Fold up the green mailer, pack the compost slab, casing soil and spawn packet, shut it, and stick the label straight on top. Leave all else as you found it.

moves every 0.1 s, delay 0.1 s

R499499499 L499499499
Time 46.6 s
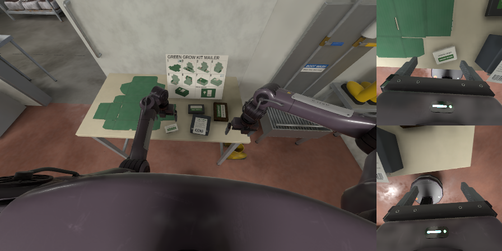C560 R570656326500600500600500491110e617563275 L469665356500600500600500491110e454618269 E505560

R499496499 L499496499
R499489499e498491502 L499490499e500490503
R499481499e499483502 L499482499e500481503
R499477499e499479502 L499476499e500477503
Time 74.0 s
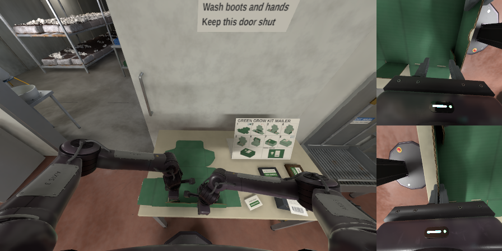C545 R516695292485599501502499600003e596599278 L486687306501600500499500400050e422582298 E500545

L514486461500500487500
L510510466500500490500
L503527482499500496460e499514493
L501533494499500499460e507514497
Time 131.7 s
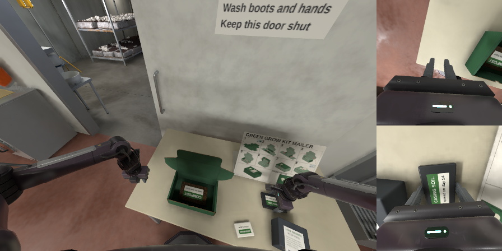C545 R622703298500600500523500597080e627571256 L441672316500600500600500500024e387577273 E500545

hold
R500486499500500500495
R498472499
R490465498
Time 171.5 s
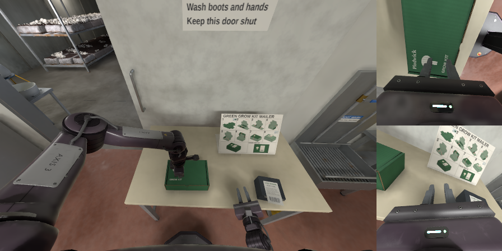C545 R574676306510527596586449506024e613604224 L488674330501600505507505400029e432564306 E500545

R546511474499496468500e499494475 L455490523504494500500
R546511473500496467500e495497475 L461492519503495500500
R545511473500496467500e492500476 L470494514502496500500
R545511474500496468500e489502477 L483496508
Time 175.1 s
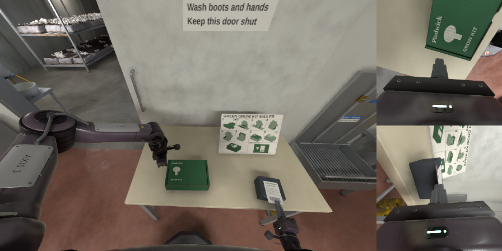C545 R617685295519513597503401512000e606605207 L468670341500600510516510402000e416558302 E500545

R498478491
R496469488
R492467484
R486471483e510477488
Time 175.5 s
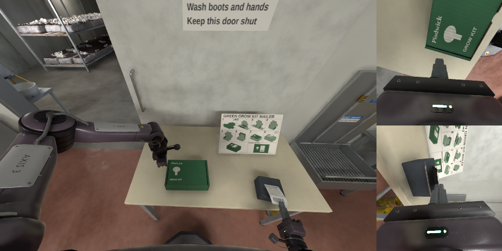C545 R616675291519514597503401514000e613597205 L468670341500599510516510402000e416558302 E500545

R473482494501499500500
R460492507501498500500
R454498514501497500500
R453500515
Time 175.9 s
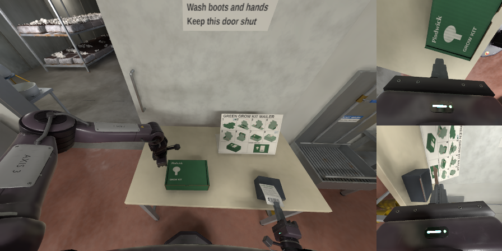C545 R603669291517514597503401514000e615592202 L468670341500600510516510402000e416558302 E500545

R453500515500498500500
R453500515500497500500
R453500515500497500500
R454500514500498500500
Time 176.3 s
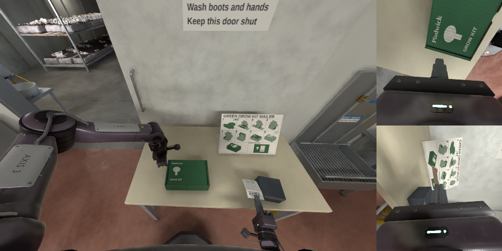C545 R583669298514514598502401514000e609600202 L468670341500600510516510402000e416558302 E500545

R454500515500498500500
R454500515500497500500
R453501515500497500500
R454500515500498500500
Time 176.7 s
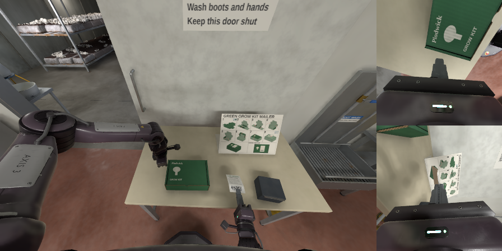C545 R565669304511514598502401514000e600609203 L468670341500600510516510402000e416558302 E500545

R454500515500498500500
R454500514500497500500
R454500515500497500500
R454501515
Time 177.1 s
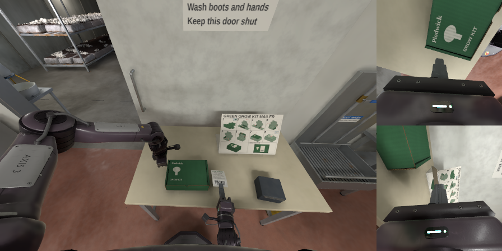C545 R542670312507514599501401514000e589617207 L468670341500600510516510402000e416558302 E500545

R455501515500498500500e471516517
R454500514500497500500
R455500515500497500500
R456500514
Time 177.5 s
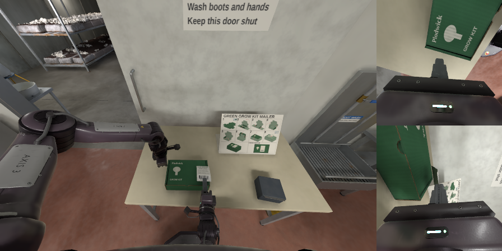C545 R522670319504514599500401514000e575624213 L468670341500600510516510402000e416558302 E500545

R462500512500498500500
R471500509
R485500504
hold
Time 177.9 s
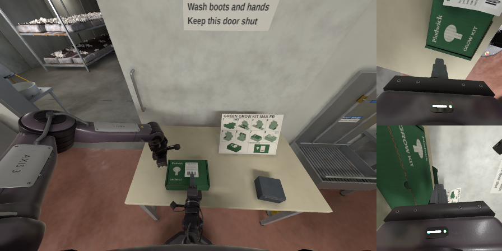C545 R508670324502514599500401514000e562627219 L468670341500600510516510402000e417558302 E500545

hold
hold
hold
hold
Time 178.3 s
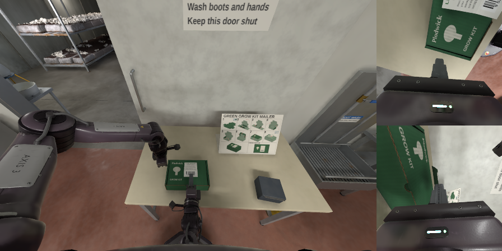C545 R507670324502514599500401514000e561627219 L468670341500600510516510402000e416558302 E500545

R501499500
R503499500
hold
hold
hold
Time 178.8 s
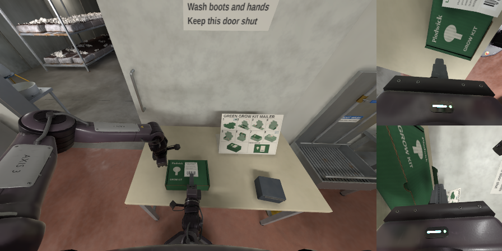C545 R507670324502514599500401514000e562627219 L468670341500600510516510402000e416558302 E500545

R500504498 L514500500
R500509498 L530502501e525504509
R501512498 L544503503e538507512
R502514498500499501500 L553504504e545510511
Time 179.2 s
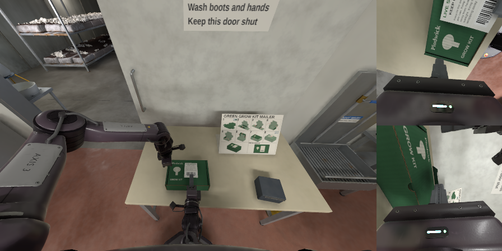C545 R508673324502514599500401514000e561628220 L477671342500600510516510402000e422560304 E500545

R502513498 L556504503e547513508
R501509498500500500500 L554506503e549513504
R499505498 L546519501e548519499
R499501499 L535529501
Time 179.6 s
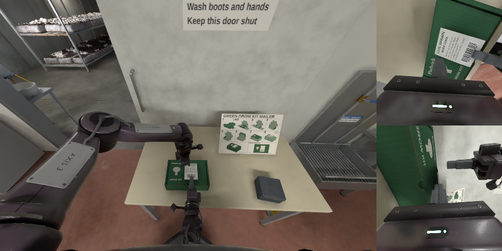C545 R507678323501514599500401514000e558627220 L497673343500600510516510402000e441564307 E500545

L519529500
L505521499
L499511499
R499499499500500500513 L498507499
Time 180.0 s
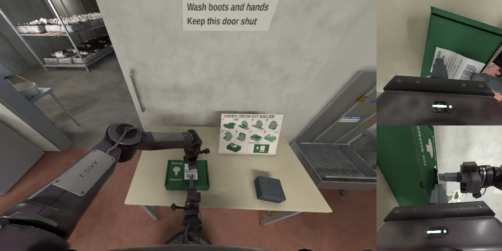C545 R507679324501514599500401514000e558628221 L507684344500600510516510402000e454573305 E500545

L498507499
hold
hold
hold
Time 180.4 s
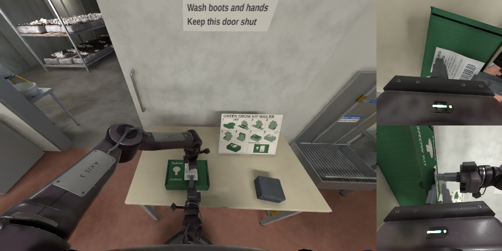C545 R507678324502514599500401514013e558628221 L507684345500599510516510402000e455573306 E500545

R500500500
hold
hold
hold
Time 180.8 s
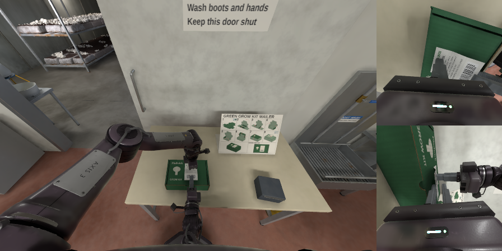C545 R507678324501514599500401514013e558628221 L507684345500599510516510402000e455573306 E500545

hold
R499500501
hold
hold
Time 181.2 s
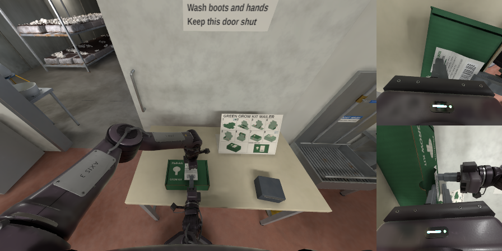C545 R507679325502514599500401514013e558628222 L507684345500599510516510402000e455573306 E500545

hold
hold
L498494495
L498484490
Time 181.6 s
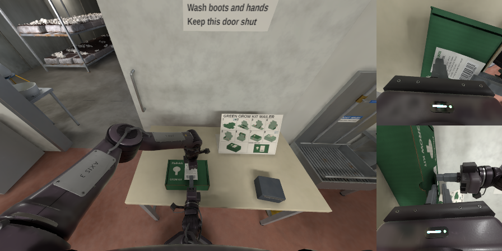C545 R507679324501514599500401514013e558628222 L507684344500600510516510402000e455573306 E500545

L499484480
L499494470
L499510478e497504499
R500499497 L499522492
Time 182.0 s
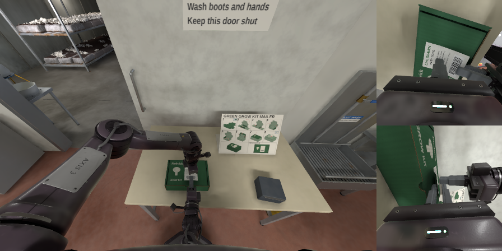C545 R507678324501514599500401514013e558628220 L507680335500599510516510402000e449570306 E500545

R500500493 L500517499
R500500486
R500500476 L500507499
R502499468 L500505498
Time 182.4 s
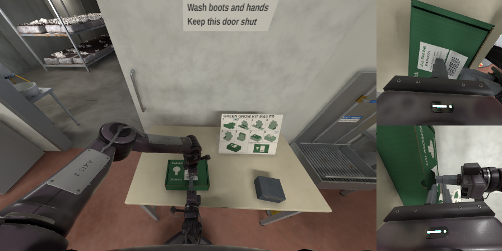C545 R507678320502514599500401514013e558627219 L507684335500599510516510402000e450573306 E500545

R515498468 L500498495
R530495472 L500490490
R538489480 L500489479
R542484488501500500531 L500495471
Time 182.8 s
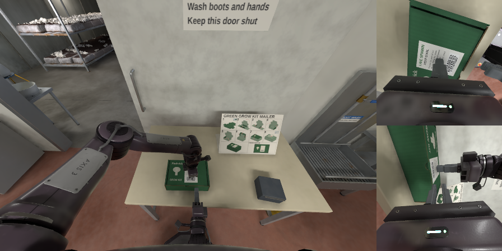C545 R516677306501515599500401515013e566625210 L507682331500599510516510402000e449571305 E500545

R543482494 L500508479
R541482497 L499516493
R535484499 L499513499
R527488499 L500505500
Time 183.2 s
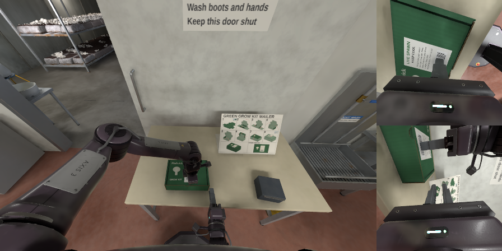C545 R534669305501514599500401514023e584619206 L507684325500599510516510402000e447574306 E500545

R515494500 L499495500e500493502
L497484499
L487474498
L474472496501500499540
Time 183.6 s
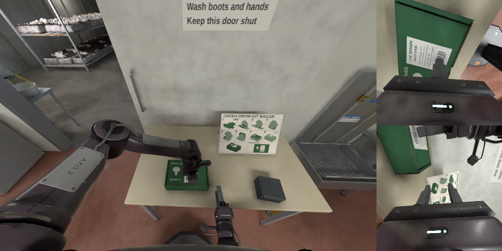C545 R539667304501514599500401514044e591615205 L505680324500600510516510402000e445571306 E500545

L464475495501500499540
R498499498 L460479494500500500540
L459481495499500500540
L460482495499500500540e463481491
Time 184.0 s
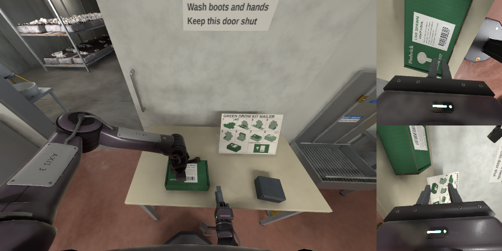C545 R539667304501514599500401514044e591615205 L491670323501599511516510402016e430563306 E500545

L466485495500500500537
L474488496
L486493497
L496497498
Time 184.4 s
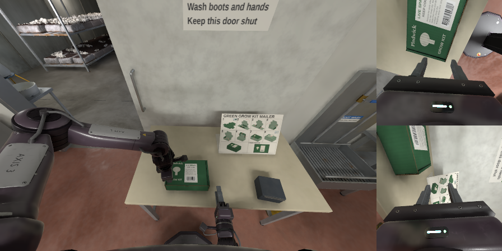C545 R539667304501514599500401514044e591615205 L478664322501599510516510402060e415556302 E500545

L500500499
hold
hold
hold
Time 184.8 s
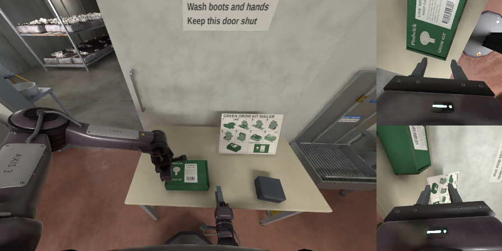C545 R539667304501514599500401514044e591615205 L477664321501599510516510402060e414556301 E500545

R500499498 L500499499
R500499497
hold
L500500500
hold
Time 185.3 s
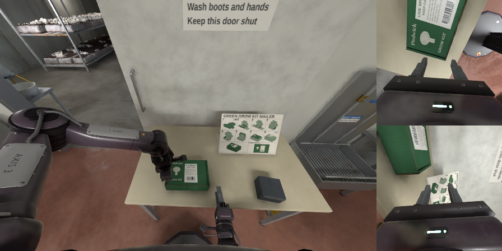C545 R539667304501514599500401514044e591615205 L477663321501599510516510402060e415556301 E500545

hold
hold
hold
hold
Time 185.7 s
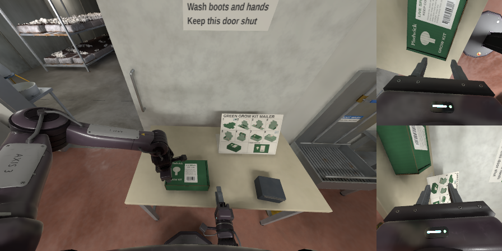C545 R539667304501514599500401514044e591615204 L477664322501599510516510402060e415556301 E500545

L500499499
hold
hold
hold
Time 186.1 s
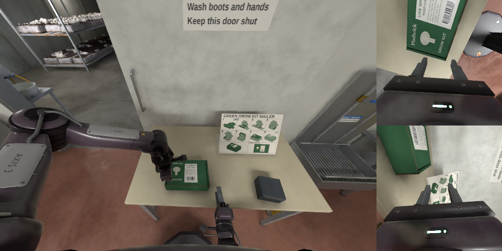C545 R539667304501514599500401514044e591615205 L477663322501599510516510402060e415556301 E500545

done
